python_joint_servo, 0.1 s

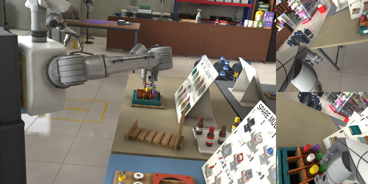R joints 91 32 -89 96 55 -69 89, 712 52 115, 1 0 -100, 100 9 1, 17, tips 15 27 134, 17 74 136, 7 47 79, -10 44 71. L joints 2 74 35 133 79 -98 33, 453 501 246, 0 0 -100, -100 0 0, 104, tips 9 10 133, 25 -112 135, 7 -113 135, -11 -113 131. Torso joints 628. Base. Camera -430 -1271 655, 60 74 -32, 79 -61 7
right.servo_j([1.596, 0.551, -1.545, 1.678, 0.958, -1.209, 1.552])
right.gripper.move(0.017)
right.move_thumb(0.015, 0.027, 0.134)
right.move_index(0.017, 0.074, 0.136)
right.move_middle(0.007, 0.047, 0.079)
right.move_ring(-0.010, 0.044, 0.071)
left.servo_j([0.029, 1.284, 0.604, 2.317, 1.371, -1.705, 0.574])
left.gripper.move(0.104)
left.move_thumb(0.009, 0.010, 0.133)
left.move_index(0.025, -0.112, 0.135)
left.move_middle(0.007, -0.113, 0.135)
left.move_ring(-0.011, -0.113, 0.131)
torso.move(0.628)
base.move(0.000, 0.000, 0.000)

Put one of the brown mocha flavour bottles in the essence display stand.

right.servo_j([1.606, 0.666, -1.515, 1.811, 0.987, -1.249, 1.554])
right.move_thumb(0.014, 0.027, 0.134)
right.move_index(0.016, 0.074, 0.135)
right.move_middle(0.007, 0.047, 0.080)
right.move_ring(-0.010, 0.043, 0.071)
left.servo_j([0.030, 1.285, 0.603, 2.318, 1.371, -1.705, 0.575])
